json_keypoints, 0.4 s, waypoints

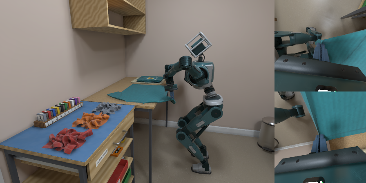R 362 -259 825, -1 -1 -100, 100 -1 -1, 2. L 255 259 828, -19 1 -98, 98 -1 -19, 2. Base. Camera 134 1737 1303, 28 -92 -27, -96 -29 -2
{"right": {"points": [364.1, -257.8, 945.2, 351.2, -258.6, 825.4, 373.5, -258.8, 825.1]}, "left": {"points": [277.4, 257.5, 946.0, 265.5, 258.7, 826.1, 243.8, 259.0, 830.3]}, "base": [0.0, 0.0, 0.000]}

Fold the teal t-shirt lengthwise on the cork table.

{"right": {"points": [370.4, -257.7, 958.7, 358.2, -258.6, 838.8, 379.1, -258.8, 838.5]}, "left": {"points": [289.3, 258.3, 980.7, 280.0, 259.4, 860.6, 260.2, 259.6, 863.8]}, "base": [0.0, -0.2, 0.000]}
